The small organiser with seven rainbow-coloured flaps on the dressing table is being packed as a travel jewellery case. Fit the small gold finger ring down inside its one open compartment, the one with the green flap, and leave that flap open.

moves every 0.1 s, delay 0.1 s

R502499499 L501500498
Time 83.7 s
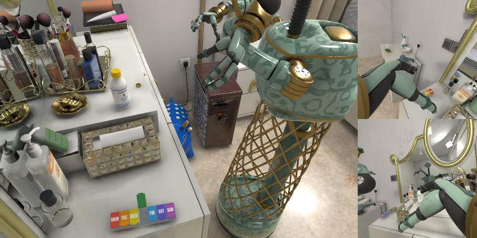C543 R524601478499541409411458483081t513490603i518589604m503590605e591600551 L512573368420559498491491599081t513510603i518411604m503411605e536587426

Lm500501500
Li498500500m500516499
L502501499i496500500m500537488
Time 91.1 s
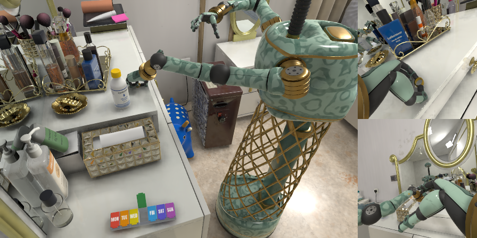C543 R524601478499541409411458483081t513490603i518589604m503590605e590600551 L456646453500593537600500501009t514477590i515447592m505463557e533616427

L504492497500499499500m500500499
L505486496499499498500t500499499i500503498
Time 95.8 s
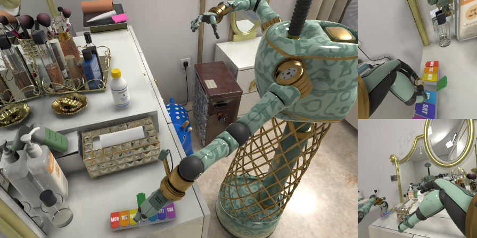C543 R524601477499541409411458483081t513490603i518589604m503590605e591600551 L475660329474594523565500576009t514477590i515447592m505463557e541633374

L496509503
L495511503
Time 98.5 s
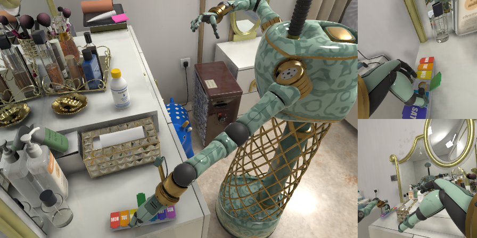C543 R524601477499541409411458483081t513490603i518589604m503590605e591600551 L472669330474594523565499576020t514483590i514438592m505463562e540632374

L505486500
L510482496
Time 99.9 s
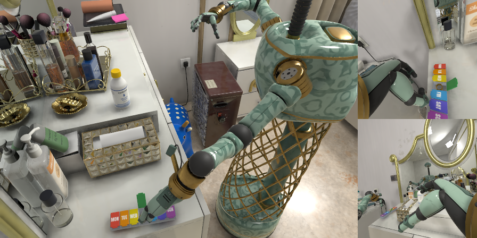C543 R524601477499541409411458483081t513490603i518589604m503590605e591600551 L481651325474594523565500576020t514483590i514438592m505463562e542631370

hold
hold
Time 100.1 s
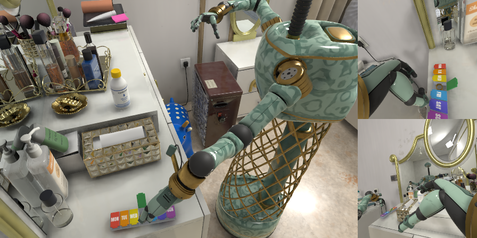C543 R524601477499541409411458483081t513490603i518589604m503590605e591600551 L481651325474594523565500576020t514483590i514438592m505463562e542631370

hold
hold
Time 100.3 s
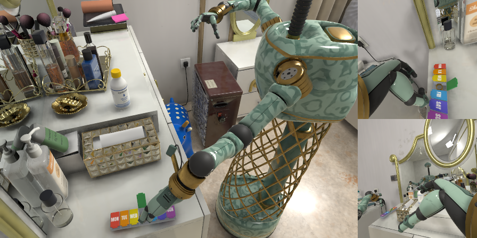C543 R524601477499541409411458483081t513490603i518589604m503590605e591600551 L481651325474594523565500576020t514483590i514438592m505463562e542631370

done
